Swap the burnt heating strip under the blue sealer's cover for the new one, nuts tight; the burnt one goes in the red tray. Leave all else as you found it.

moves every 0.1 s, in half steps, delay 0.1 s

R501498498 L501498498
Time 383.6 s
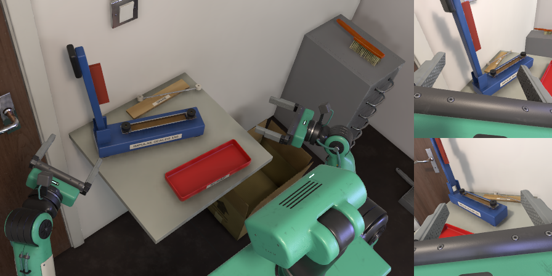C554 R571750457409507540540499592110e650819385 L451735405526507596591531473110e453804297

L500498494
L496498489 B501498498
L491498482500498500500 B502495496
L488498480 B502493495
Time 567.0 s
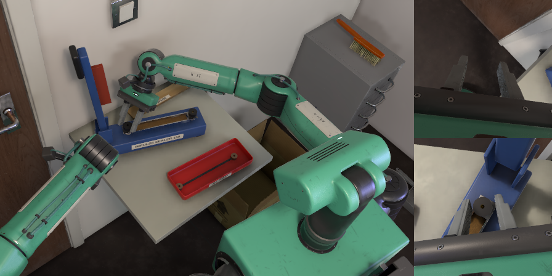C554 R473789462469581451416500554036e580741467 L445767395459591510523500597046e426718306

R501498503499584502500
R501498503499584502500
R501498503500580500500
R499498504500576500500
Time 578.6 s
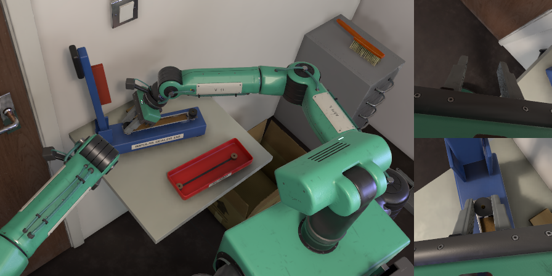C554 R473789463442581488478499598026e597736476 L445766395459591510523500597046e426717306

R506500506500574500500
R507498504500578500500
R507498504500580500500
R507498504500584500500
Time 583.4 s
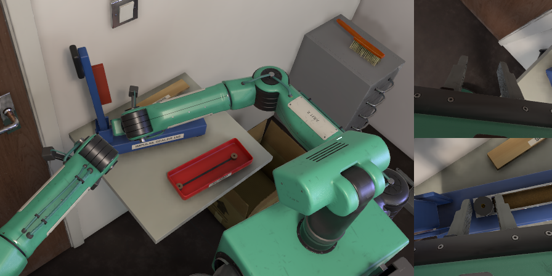C554 R474789464480581556594500535036e572730463 L445767395459591510523500597046e426718307

R498498499500410500500
R499498497500400500500e583496545
R499498494500402500500
R500498493500410500500e551488524
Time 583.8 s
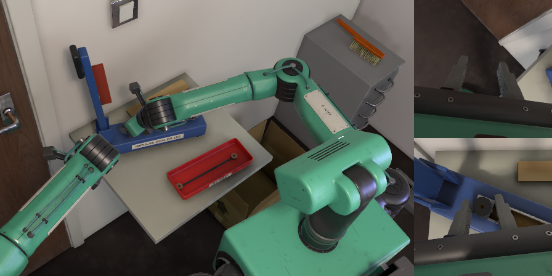C554 R473789464450581532553499585036e587729472 L445766395459591510523500597046e426718307

R500498493498418499500
R501494496500424500500
R502496497499426502500
R502498497500426500500
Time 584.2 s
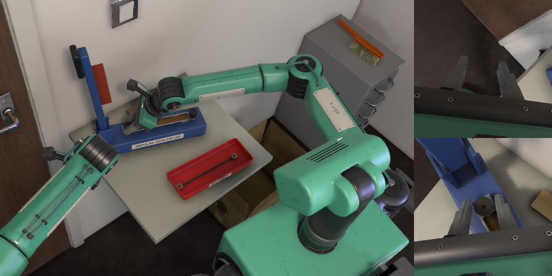C554 R473789463442581497494499600036e597729476 L445766395459591510523500597046e426718306

R502498494500424500500
R503498492500420500500e462570477
R506498494500414500500e441564466
R506500494500406500500
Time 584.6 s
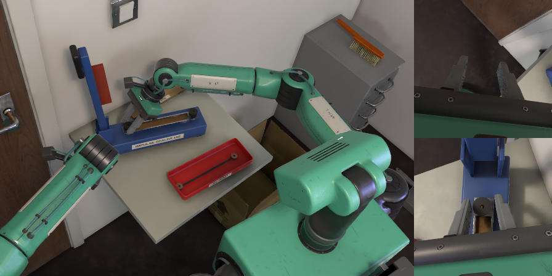C554 R473789462453581465440500580036e594740474 L445766395459591510523500597046e426718306

R506498494500420500500
R503496495500458500500
R506496499
R507496500502500501500
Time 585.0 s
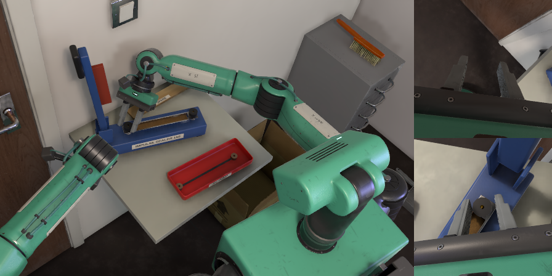C554 R474789462474581447411500545036e579743466 L444767395459591510523500597046e426718306

R504498501
hold
hold
R501498498500506500485
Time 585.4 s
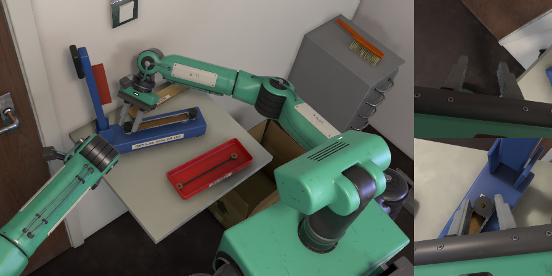C554 R474789462473581448411500545036e579743466 L445767395459591510523500597046e426718307

R501498498500516500500
R499498502502544501500
R499498504502574501500
R499498504502586501500
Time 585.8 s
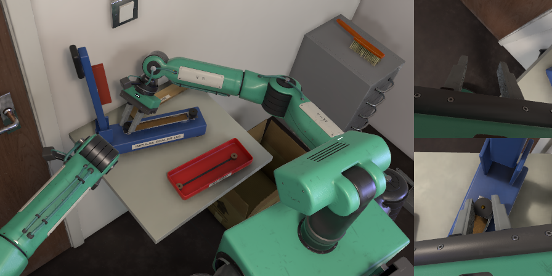C554 R473789462462581456424500565026e584744469 L445766395459591510523500597046e426718307

R501500506500586500490
R501500506500580500500
R502500504500576500500e518474509
R502500504500576500500e503484502
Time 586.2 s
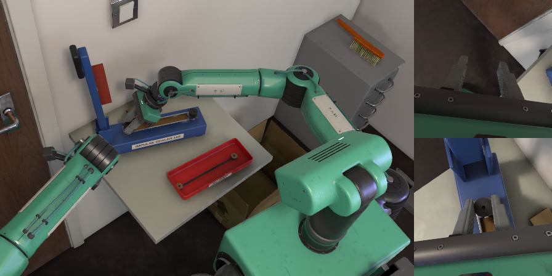C554 R473789463443581488478500598026e597739475 L445766395459591510523500597046e426718306

R505500503502578501500
R505500503502580501500
R505498503500582500500
R506498502500584500500
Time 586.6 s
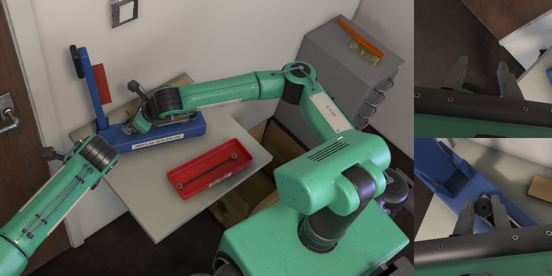C554 R473789464446581523538500593026e594735475 L444767395459591510523500597046e426718306

R506498502502586501500
R507498500502586501500
R506498499501586503500
R505498496499564502510
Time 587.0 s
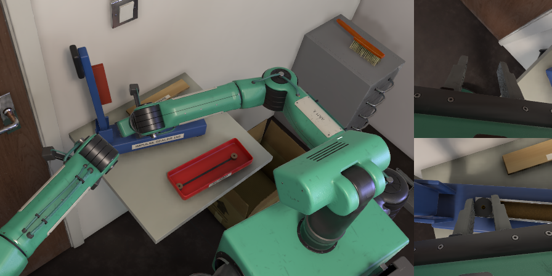C554 R474789465471581551587499550026e580735468 L445767395459591510523500597046e426718307

R503498495500522500500
R502498497500474500500
R500498500500432500500
R500498500500408500500
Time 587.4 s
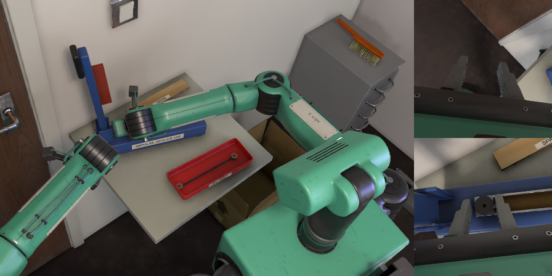C554 R474789464473581552588499547036e575736465 L445767395459591510523500597046e426718307

R499498497498400499500
R499498494498402499500e573496534
R499498494499410502500e549484523
R501496496499416502500
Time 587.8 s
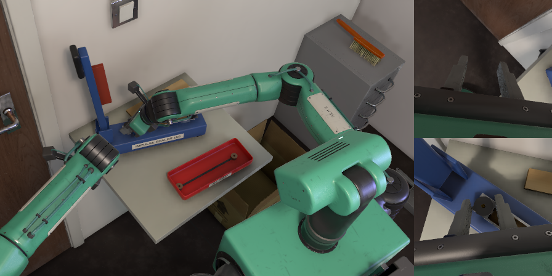C554 R473789463445581520534499594036e592735474 L445766395459591510523500597046e426718307

R501496496500420500500
R502498494500424500500
R503498495500424500500
R503498495500422500500
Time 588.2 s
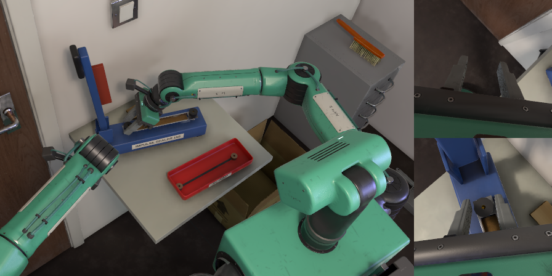C554 R473789463443581486475499597036e597736476 L445767395459591510523500597046e426718306

R503498495500418500500
R506498494500412500500
R506496494500406500500
R506496494500434500500
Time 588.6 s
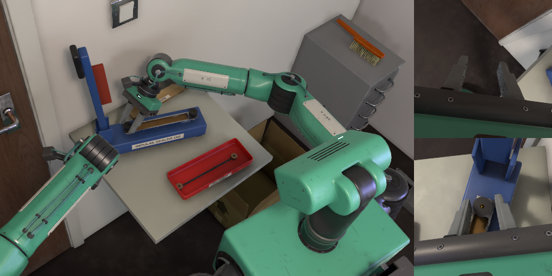C554 R473789462464581455422500562036e588742471 L445766395459591510523500597046e426718306

R505496496500474500500
hold
R504498501
hold
